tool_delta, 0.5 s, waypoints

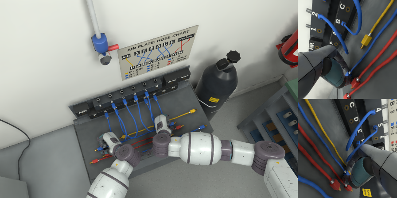R 144 1278 407, 53 81 25, -36 -5 93, 7, tips 21 39 153, 24 78 154, 8 55 93. L -212 1279 279, -56 81 -17, 36 5 -93, 6, tips 21 -39 154, 24 -77 154, 9 -54 93. Base. Camera 2059, 2 92 40, 100 -2 0

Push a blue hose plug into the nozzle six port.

R500500501500500500493t500506501i500497501m500500500 L500500500500500500494t501494500i500503501m500500501 B500500500
